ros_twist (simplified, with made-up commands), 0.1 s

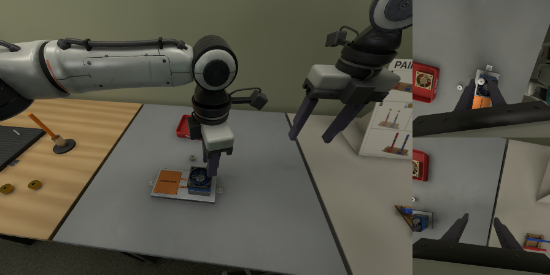R 409 -291 148, 0 0 -100, -18 -98 0, 74. L 383 -33 83, 0 0 -100, -99 -17 0, 34. Base. Head -4 46. Camera 150 -6 429, 69 -5 -72, -7 -100 0

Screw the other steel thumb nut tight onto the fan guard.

right_twist: {linear: {x: 0.000, y: 0.000, z: 0.000}, angular: {x: 0.00, y: 0.00, z: 0.00}}
right_gripper: {position: 0.074}
left_twist: {linear: {x: 0.000, y: 0.000, z: 0.050}, angular: {x: 0.00, y: -0.01, z: 0.48}}
left_gripper: {position: 0.034}
cmd_vel: {linear: {x: 0.000, y: 0.000}, angular: {z: 0.00}}
head: {pan: 0.00, tilt: 0.00}
